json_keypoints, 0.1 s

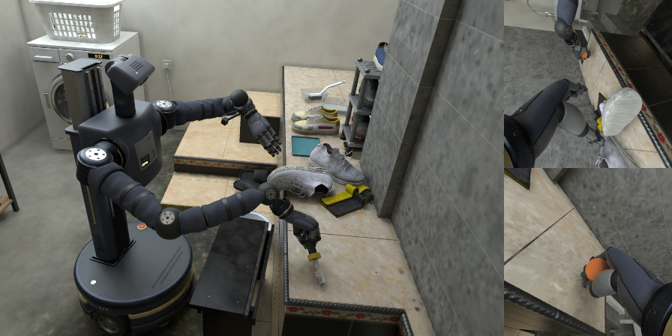R 780 -142 720, 27 -23 -93, 94 25 21, 0, tips 15 42 122, 23 53 124, 6 49 120, -10 43 56, -22 42 50. L 553 199 870, 62 29 -73, -42 91 1, 96, tips 15 12 123, 21 -106 124, 4 -107 125, -12 -107 122, -27 -101 104. Base. Camera 827 -1069 1564, -22 82 -53, 95 30 6
{"right": {"points": [747.7, -114.1, 832.6, 770.9, -144.2, 718.3, 789.8, -139.1, 722.6], "thumb": [15.3, 42.2, 121.7], "index": [22.9, 53.2, 123.6], "middle": [6.5, 49.0, 120.3], "ring": [-10.0, 43.0, 55.7], "little": [-21.8, 41.6, 50.4]}, "left": {"points": [479.1, 163.9, 957.8, 528.9, 251.5, 870.6, 577.3, 146.1, 869.5], "thumb": [14.7, 11.7, 123.1], "index": [21.2, -105.8, 124.2], "middle": [3.8, -106.7, 125.1], "ring": [-12.3, -106.7, 121.7], "little": [-27.1, -101.0, 104.0]}, "base": [0.0, 0.0, 0.000]}

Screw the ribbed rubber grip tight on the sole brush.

{"right": {"points": [751.4, -101.1, 825.8, 765.5, -145.8, 714.8, 784.4, -138.6, 716.2], "thumb": [15.1, 50.1, 119.2], "index": [22.1, 49.0, 122.2], "middle": [5.4, 43.0, 116.7], "ring": [-9.8, 42.5, 56.1], "little": [-21.1, 40.8, 51.0]}, "left": {"points": [479.0, 164.1, 957.9, 528.8, 251.6, 870.6, 577.2, 146.2, 869.5], "thumb": [14.7, 11.8, 123.2], "index": [21.1, -106.4, 123.9], "middle": [4.0, -106.5, 124.9], "ring": [-12.4, -106.7, 121.7], "little": [-27.6, -104.4, 102.3]}, "base": [-0.1, 0.0, 0.000]}
